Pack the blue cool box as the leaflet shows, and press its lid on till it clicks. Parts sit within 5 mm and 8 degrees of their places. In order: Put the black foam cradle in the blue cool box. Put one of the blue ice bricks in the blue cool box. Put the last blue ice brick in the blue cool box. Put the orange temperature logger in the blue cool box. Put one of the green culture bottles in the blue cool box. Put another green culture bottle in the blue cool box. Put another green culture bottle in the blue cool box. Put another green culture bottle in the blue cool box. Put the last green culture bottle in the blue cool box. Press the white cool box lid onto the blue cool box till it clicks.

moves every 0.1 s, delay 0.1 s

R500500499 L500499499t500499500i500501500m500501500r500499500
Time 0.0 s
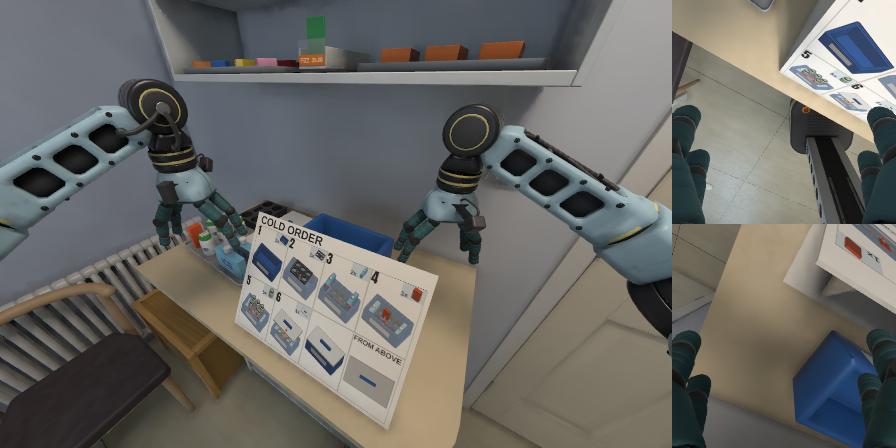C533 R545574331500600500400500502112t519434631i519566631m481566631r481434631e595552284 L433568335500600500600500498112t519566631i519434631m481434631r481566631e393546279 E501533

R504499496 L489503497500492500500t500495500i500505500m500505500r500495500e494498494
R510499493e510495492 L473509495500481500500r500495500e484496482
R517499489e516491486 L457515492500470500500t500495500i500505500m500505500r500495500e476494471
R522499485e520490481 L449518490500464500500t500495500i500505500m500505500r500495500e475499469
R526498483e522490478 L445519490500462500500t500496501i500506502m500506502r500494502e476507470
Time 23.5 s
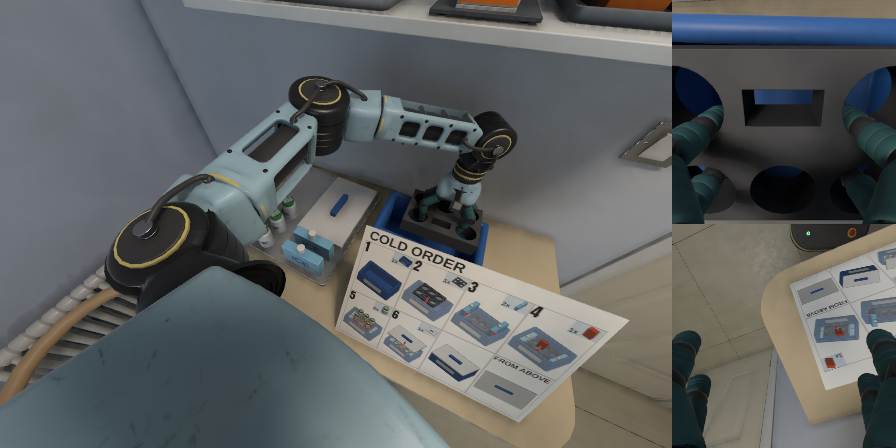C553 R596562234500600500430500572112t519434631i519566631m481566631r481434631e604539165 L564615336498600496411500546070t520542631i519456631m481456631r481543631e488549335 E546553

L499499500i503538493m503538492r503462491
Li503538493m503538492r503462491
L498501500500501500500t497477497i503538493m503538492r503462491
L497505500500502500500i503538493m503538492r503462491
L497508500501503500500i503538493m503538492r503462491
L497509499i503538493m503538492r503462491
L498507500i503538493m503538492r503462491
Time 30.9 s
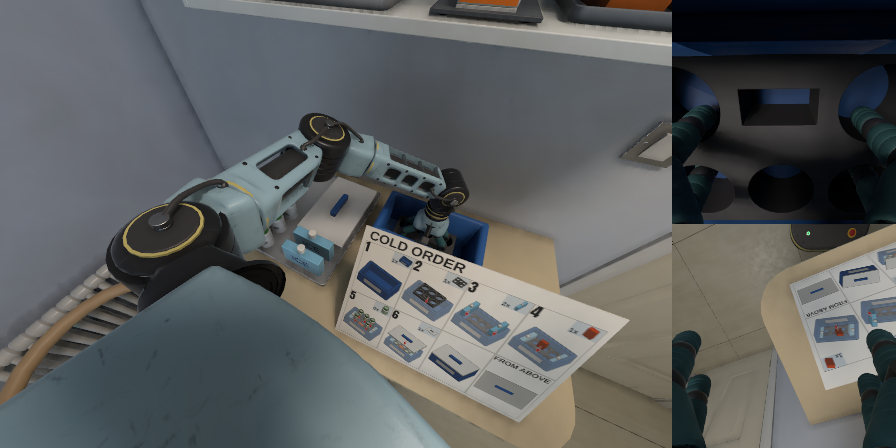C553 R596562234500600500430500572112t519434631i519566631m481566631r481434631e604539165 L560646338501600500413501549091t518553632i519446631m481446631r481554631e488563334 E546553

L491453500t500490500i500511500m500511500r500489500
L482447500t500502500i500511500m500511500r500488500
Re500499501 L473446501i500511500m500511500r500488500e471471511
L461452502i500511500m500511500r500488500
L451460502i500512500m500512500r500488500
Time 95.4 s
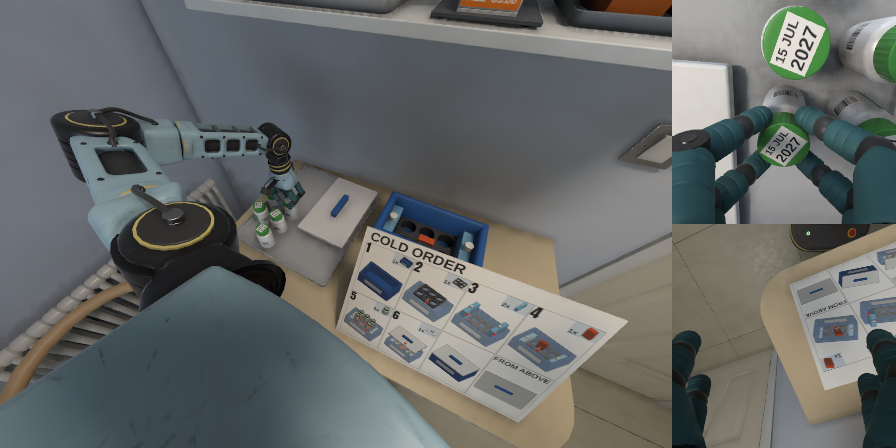C553 R596562234500600500430500572112t519434631i519566631m481566631r481434631e604539165 L458638372500600500410500544014t519515631i519485631m481484631r481516631e409554320 E546553

L500490499m500512496
L500480498i500510496m500511496
L502466497e494500495
L506453497e494500495
L512444495e497501497
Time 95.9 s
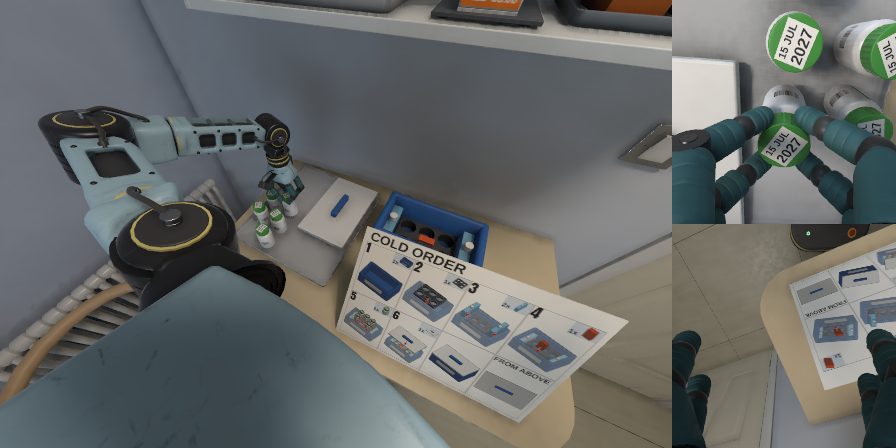C553 R596562234500600500430500572112t519434631i519566631m481566631r481434631e604538165 L458630372500600500410500544013t519514630i519485630m481484630r481516630e408553318 E546553

L520441493
L530444490499499501500
L541451487
L551463484
L558475482500499500500
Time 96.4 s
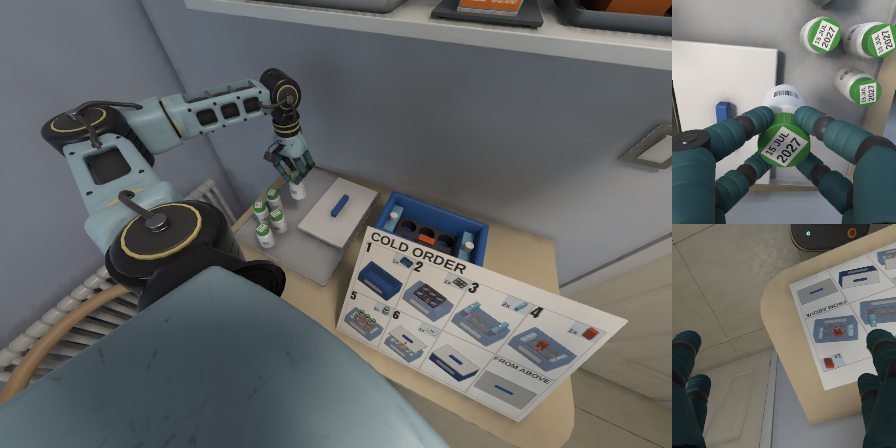C553 R596562234500600500430500572112t519434631i519566631m481566631r481434631e605539165 L470607368500600500410500543013t519514630i519485630m481484630r481516630e409553320 E546553

L562487481
L563494480
L564498479
L564499479e546500526
Re501502501 L564499479500499499500e550498523
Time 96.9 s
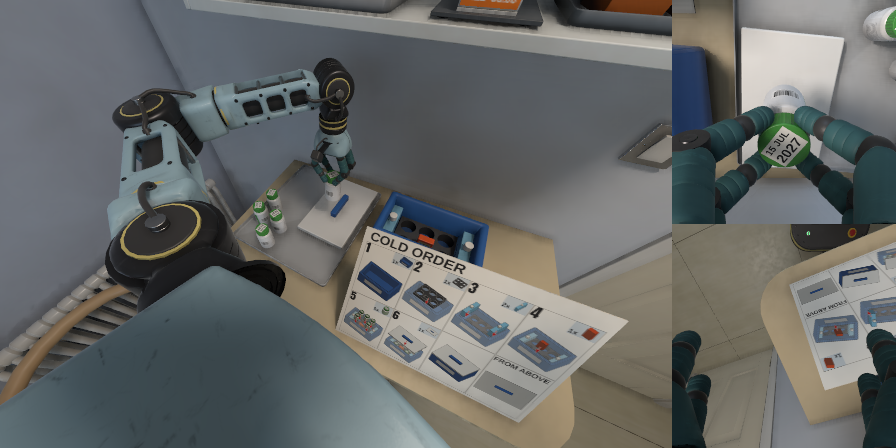C553 R596562234500600500430500572112t519434631i519566631m481566631r481434631e604539165 L497602360499600500409499542013t519514630i519485630m481484630r481516630e424554332 E546553

L563499479
L563499479
L564499480
L564499480500499499500
L564499480
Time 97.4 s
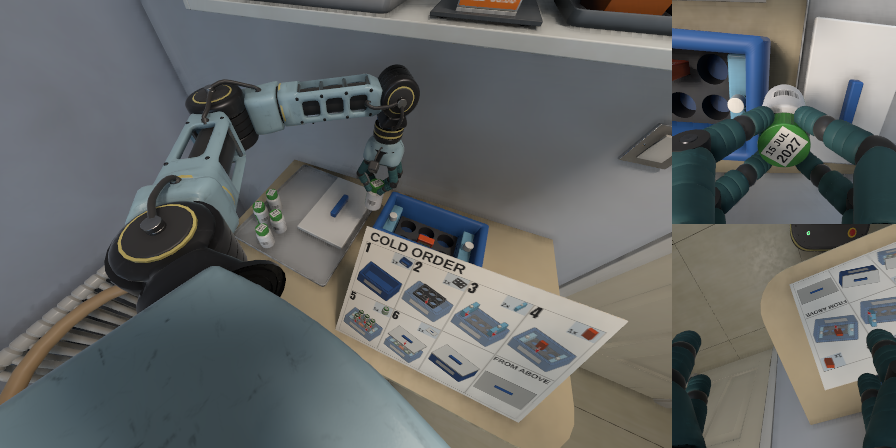C553 R596562234500600500430500572112t519434631i519566631m481566631r481434631e604539165 L525602352499600500409499541013t519514630i519485630m481484630r481516630e448554341 E546553

L563499480
L563500480
L563501480
L563504480500499499500
L561511481
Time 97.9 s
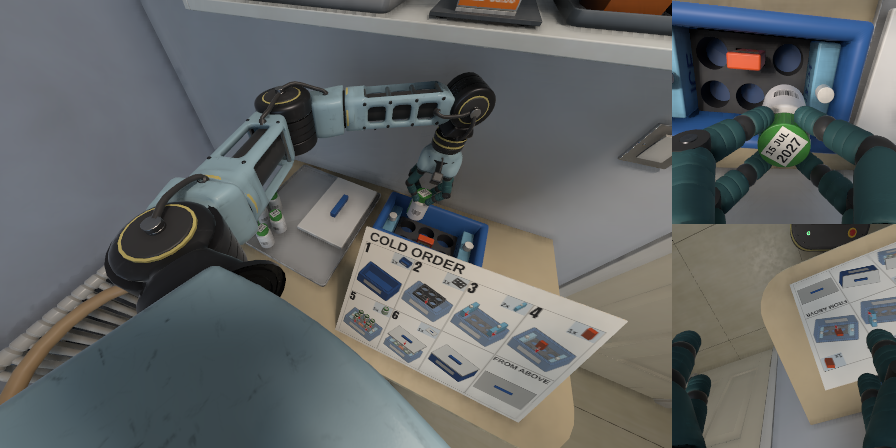C553 R596562234500600500430500572112t519434631i519566631m481566631r481434631e604539165 L554603344499600499408499540013t519514630i519485630m481484630r481516630e475554340 E546553

L558520482
L548531485
L537539489
L522540494
L510535497
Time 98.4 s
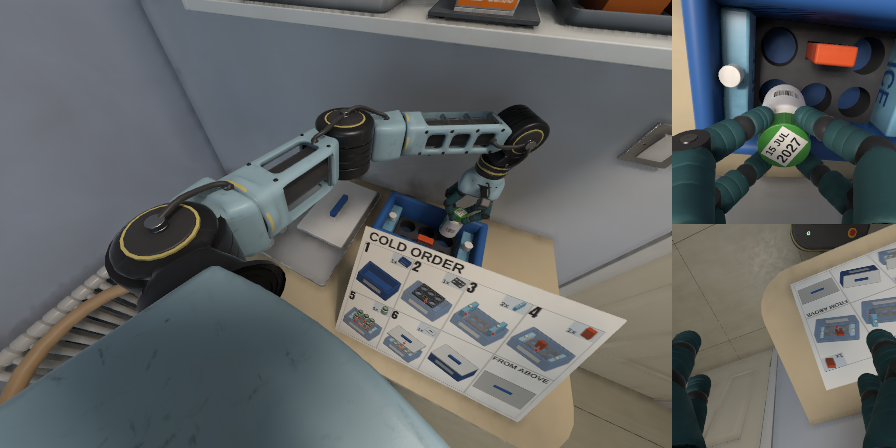C553 R596562234500600500430500572112t519434631i519566631m481566631r481434631e603539165 L576614337498600499408499539013t519514630i519485630m481484630r481516630e499557328 E546553

L502522500
Lt499494498i501510496r501488495
hold
hold
hold
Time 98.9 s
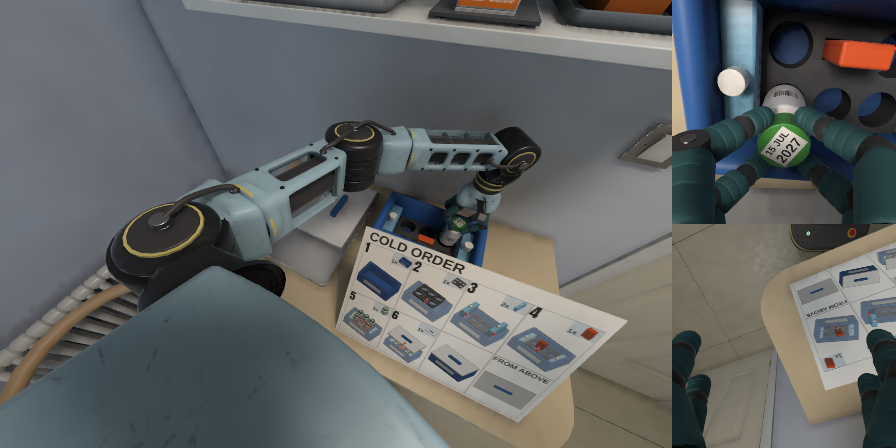C553 R596562234500600500430500572112t519434631i519566631m481566631r481434631e604539165 L578622337499600499408500539013t519515630i519485630m481484630r481515630e502561325 E546553

hold
hold
L497500501
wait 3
L498499500
hold
hold
L498503500501499499500
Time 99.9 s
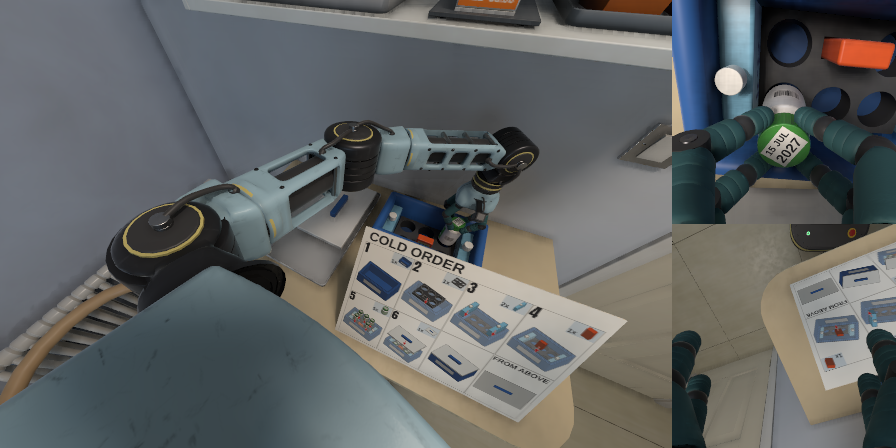C553 R596562234500600500430500572112t519434631i519566631m481566631r481434631e604539165 L578622337499600499408500539013t519515630i519485630m481484630r481515630e502561326 E546553

L498507500
L498510500
L498512500501500499500
L498516500
L498521500
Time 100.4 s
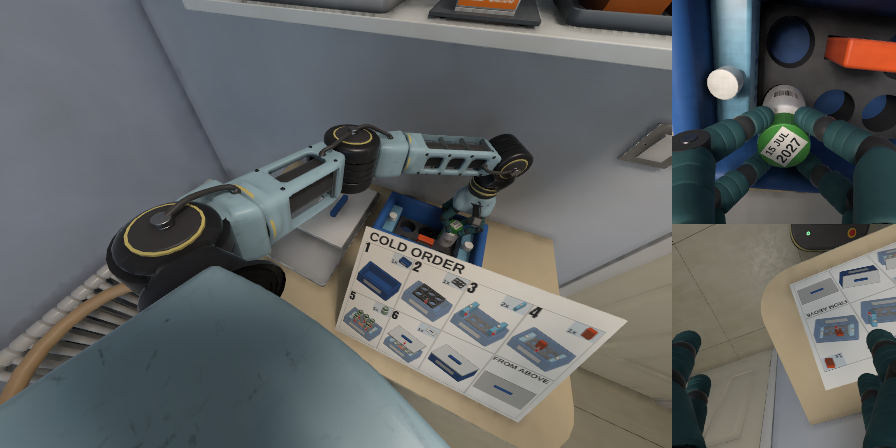C553 R596562234500600500430500572112t519434631i519566631m481566631r481434631e604539165 L578626337500600501408500539013t519515630i519485630m481484630r481515630e501563326 E546553

L498521500
L499517500
L498510500
L498504499
hold
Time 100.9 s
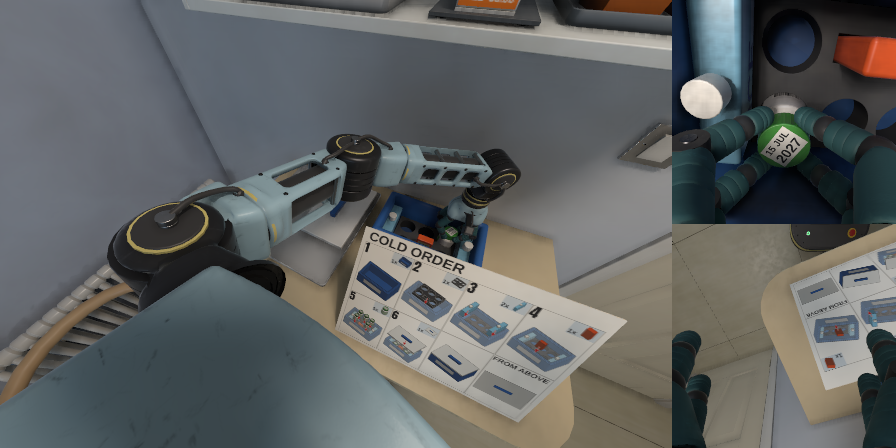C553 R596562234500600500430500572112t519434631i519566631m481566631r481434631e604539165 L577634337501600501408500539013t519515630i519485630m481484630r481515630e502566325 E546553

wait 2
Lt500497499i500505498m500506498r500494498
L499498500t500500501i500499500m500499500r500500501
Lt500502500i500498500m500498500r500502500
L498497500t500504500i500496500m500496500r500504500
L497489500
L493479501
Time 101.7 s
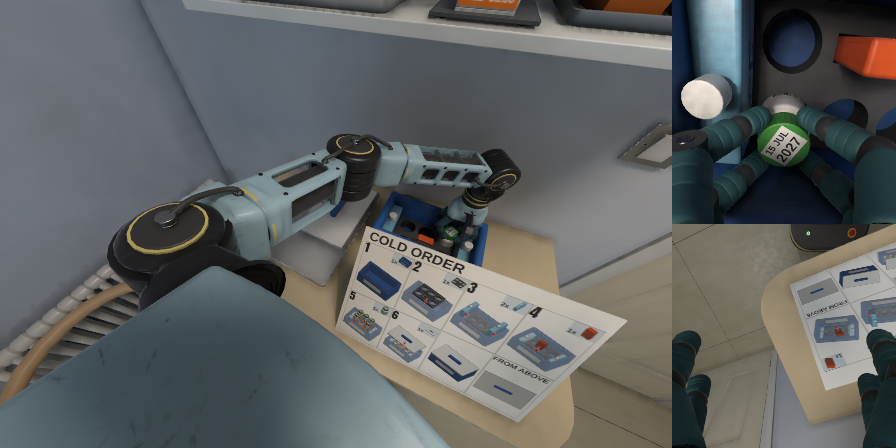C553 R596562234500600500430500572112t519434631i519566631m481566631r481434631e604539165 L578633337501600501408500539018t519517631i519483631m481482631r481518631e502566325 E546553

L484468502r500500499
L472461504t500501500r500500499
L456464507t500501500i500499500r500501500e457482529
L444472509499501501500t500502500i500498500m500499500
L435483510r500502501
